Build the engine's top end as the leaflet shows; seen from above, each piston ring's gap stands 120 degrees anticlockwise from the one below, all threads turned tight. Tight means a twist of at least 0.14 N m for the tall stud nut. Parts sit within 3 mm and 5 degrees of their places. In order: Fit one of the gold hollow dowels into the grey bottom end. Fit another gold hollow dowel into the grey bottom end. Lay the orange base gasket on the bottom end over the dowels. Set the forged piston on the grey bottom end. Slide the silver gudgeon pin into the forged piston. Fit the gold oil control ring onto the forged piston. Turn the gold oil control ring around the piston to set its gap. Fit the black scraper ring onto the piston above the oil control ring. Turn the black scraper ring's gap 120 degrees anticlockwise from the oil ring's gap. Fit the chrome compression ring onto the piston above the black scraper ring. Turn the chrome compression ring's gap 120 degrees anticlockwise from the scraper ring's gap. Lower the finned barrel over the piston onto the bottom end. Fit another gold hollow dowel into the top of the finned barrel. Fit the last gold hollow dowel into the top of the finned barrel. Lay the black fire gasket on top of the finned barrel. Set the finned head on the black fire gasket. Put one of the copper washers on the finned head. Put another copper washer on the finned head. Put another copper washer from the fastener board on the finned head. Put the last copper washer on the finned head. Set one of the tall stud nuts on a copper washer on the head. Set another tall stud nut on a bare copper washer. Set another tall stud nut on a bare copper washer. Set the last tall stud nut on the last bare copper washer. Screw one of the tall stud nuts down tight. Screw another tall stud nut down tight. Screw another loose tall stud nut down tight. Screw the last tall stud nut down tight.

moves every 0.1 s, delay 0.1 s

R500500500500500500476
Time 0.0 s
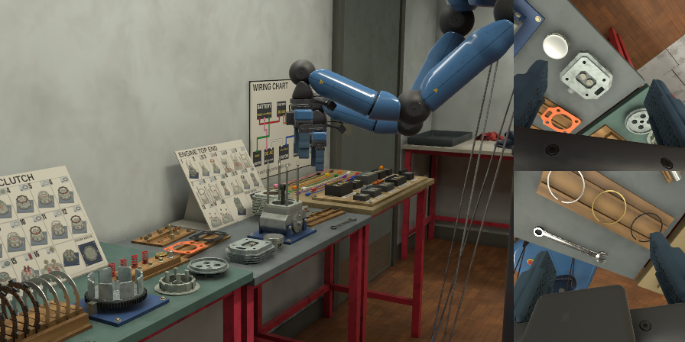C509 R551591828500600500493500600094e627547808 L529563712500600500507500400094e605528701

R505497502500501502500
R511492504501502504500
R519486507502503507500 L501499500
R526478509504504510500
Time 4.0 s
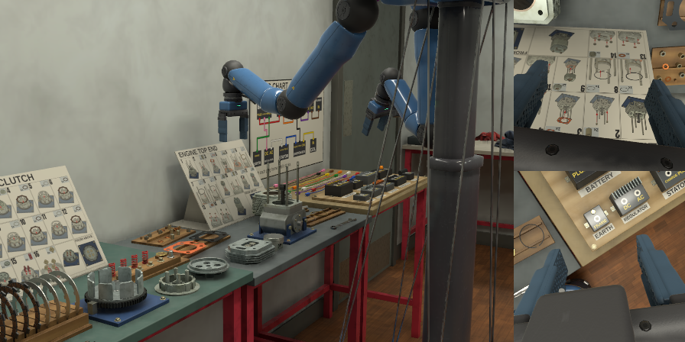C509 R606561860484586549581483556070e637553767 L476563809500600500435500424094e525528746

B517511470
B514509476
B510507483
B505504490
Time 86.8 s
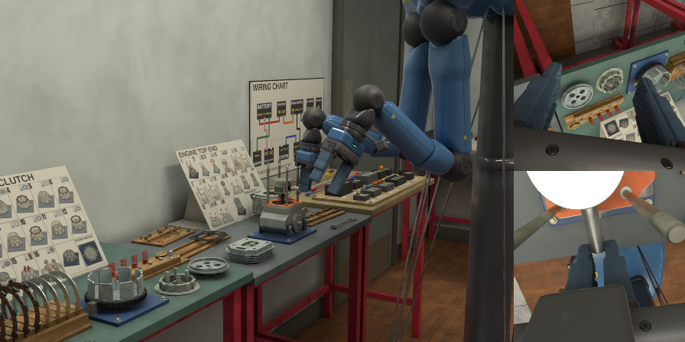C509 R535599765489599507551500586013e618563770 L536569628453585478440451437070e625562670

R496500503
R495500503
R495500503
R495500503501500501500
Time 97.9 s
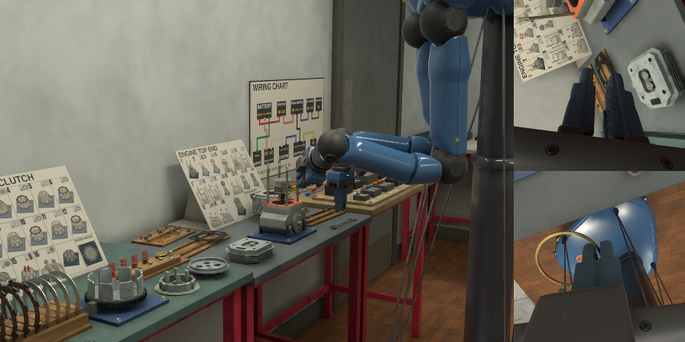C509 R566617775500600501565499576004e645561770 L528580697474552581502585447014e620563666

R500500497500501500500 L507508529520494472500
R500500500 L508509527519494471500
L509509526518495470500
L510509525517495470500
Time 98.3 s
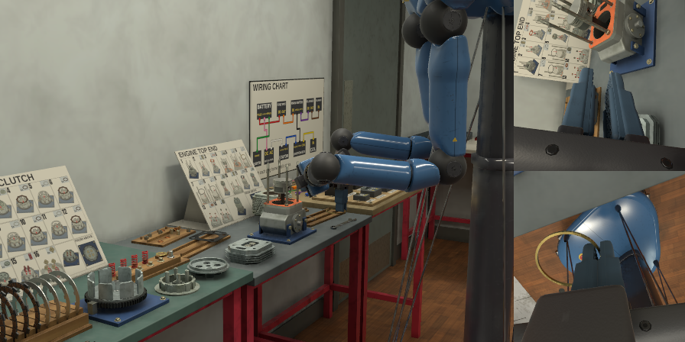C509 R566617773500600500565499576004e646560771 L530583709483536592540588473014e620563665

L510509523515495469500
L511510522514496468500
L511511522513497468500
L512511521512497468500
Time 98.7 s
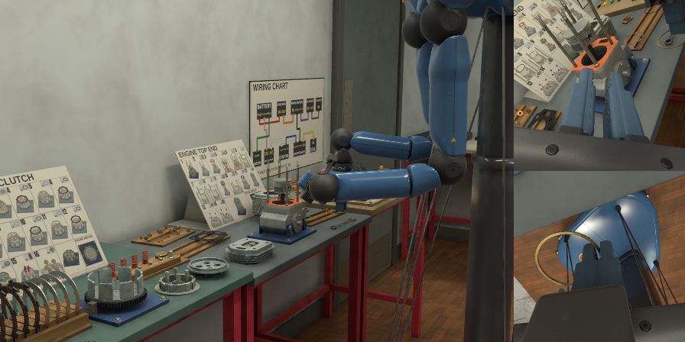C509 R566617773500600500565499576004e646560771 L535587719490519598578562496014e620563664

L512511520511497467500
L513512519510497467500
L514512519509497467500
L514513519509498467500
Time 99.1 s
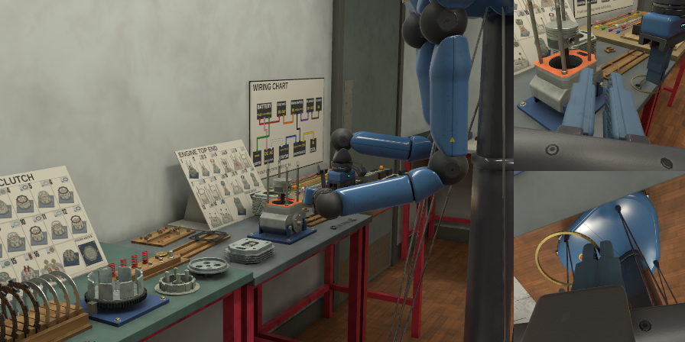C509 R566617773500600500565499576004e646560771 L541593730491504599599509509014e620563663

L515514518508498466500
L515514517507498466500
L516514517507498466500
L516515517507498466500
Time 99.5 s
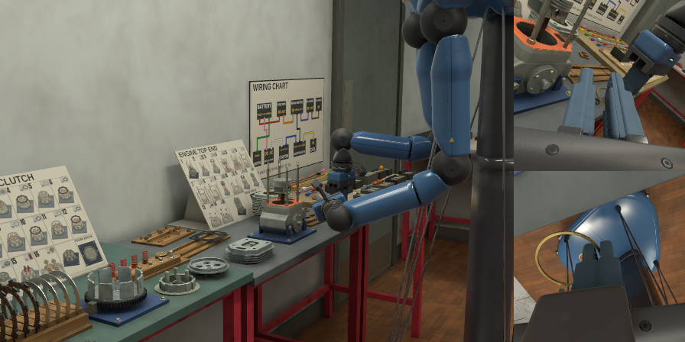C509 R566617773500600500565499576004e646560771 L547600738488497599590457510014e622562662

L517516517506498466500
L518516517505498466500
L518516517505498466500
L518517516504497467500
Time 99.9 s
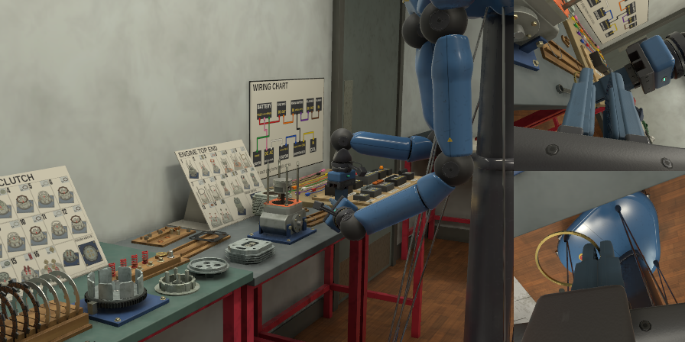C509 R566617773500600500565499576004e646560771 L555607746482495598555417506014e623562659

L517516515504497469500
L515513513503498473500
L512510511502499479500
L509508507501499485500
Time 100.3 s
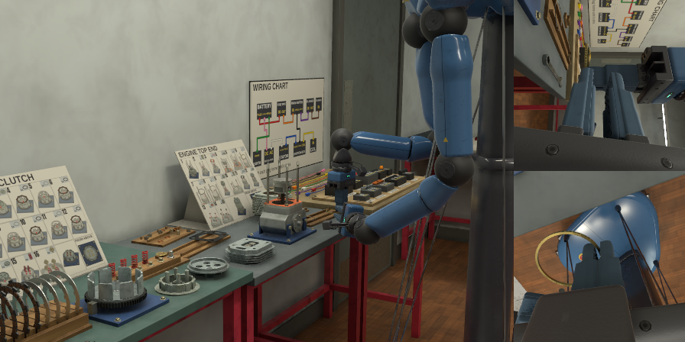C509 R566617773500600500565499576004e646560771 L562613753477498597513401501014e622562657

L505506506501499490500
L502503508500499495500
L499500511
L498500511500500500500
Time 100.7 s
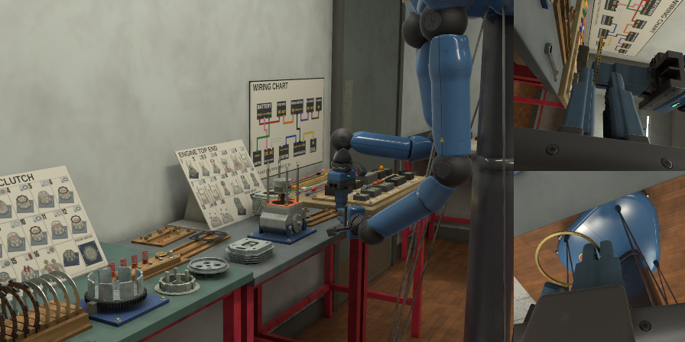C509 R566617773500600500565499576004e646560771 L564615756475500597500400500014e620562656

L498500509
L498499506
hold
hold
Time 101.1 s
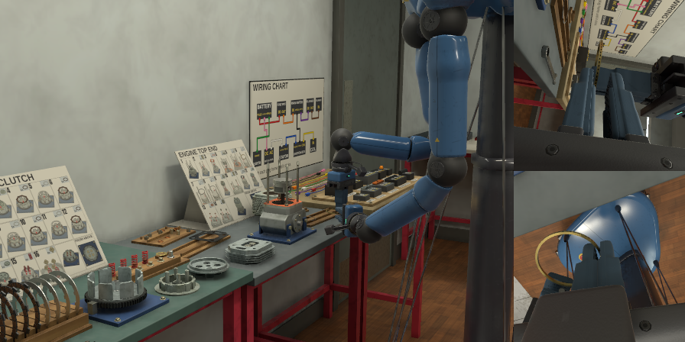C509 R566617773500600500565499576004e646560771 L563615760475500597500400500014e618563658

hold
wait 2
L500501500
hold
hold
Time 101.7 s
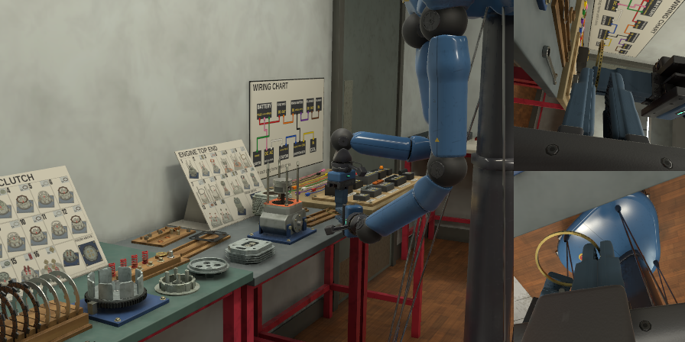C509 R566617773500600500565499576004e646560771 L563616760475500597500400500014e618563658

hold
L500500502
L500501503501500500486
L500501503
hold
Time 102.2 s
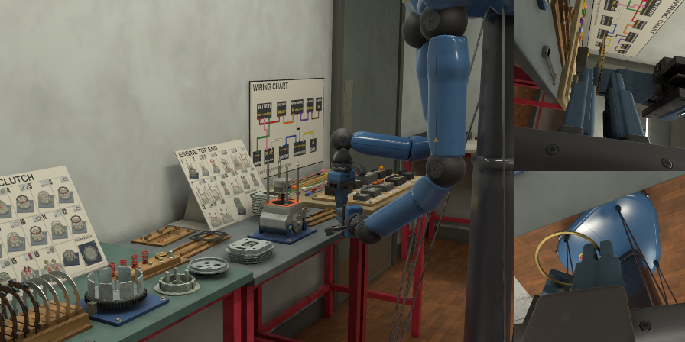C509 R566617773500600500565499576004e646560771 L563616760475499597500400499014e617563659

L500500500
hold
hold
hold
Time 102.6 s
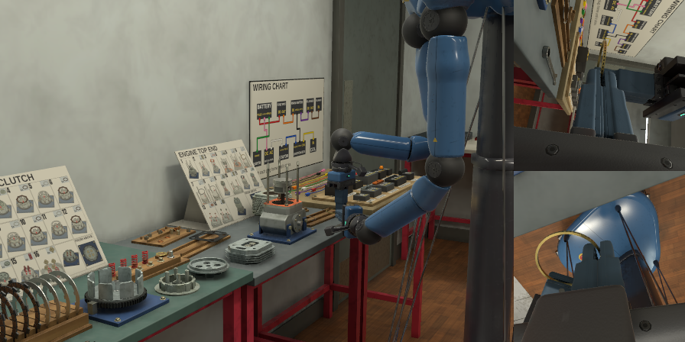C509 R566617773500600500565499576004e646560771 L563616761475499597500400499002e617563659

hold
hold
hold
R500499500500500500510
R500499500500500500509
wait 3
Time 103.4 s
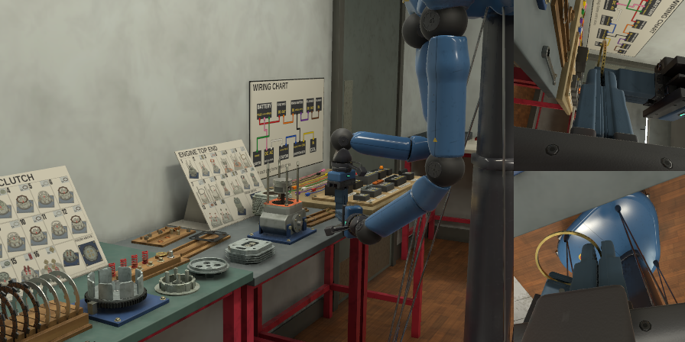C509 R566617773500600500565499576013e646560771 L563616761475499597500400499002e617563659

hold
R500496500
R500490500
R500486500
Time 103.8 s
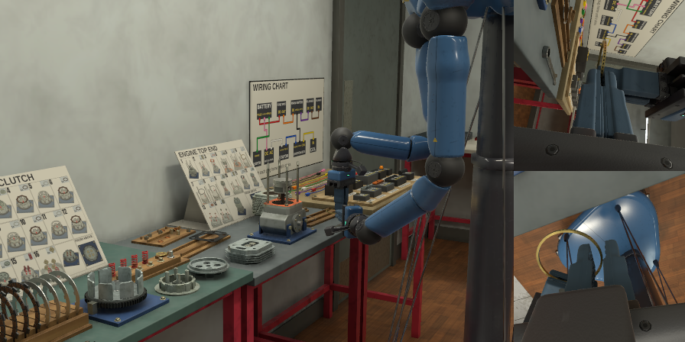C509 R566616773500600500565499576013e646561771 L563616761475499597500400499002e617563659

R500486500
R500490500
hold
R500499500
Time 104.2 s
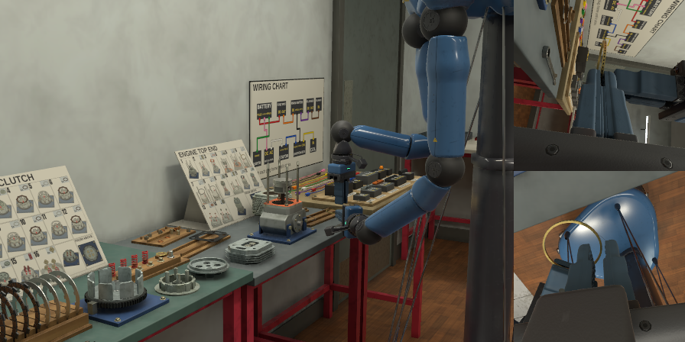C509 R566611773500600500565499576013e645561771 L563616761475499597500400499002e617563659

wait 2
B500499496
B501496484
B503491467
B504487451
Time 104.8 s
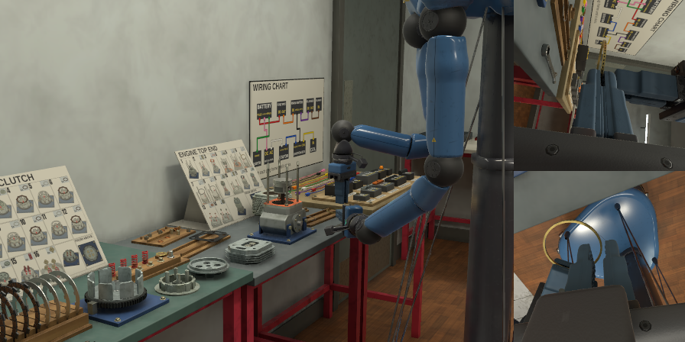C509 R567611775500600501567499574013e646561771 L564616762477499597500400499002e616563661

B505484441
B505483437
B504483438
B504485444
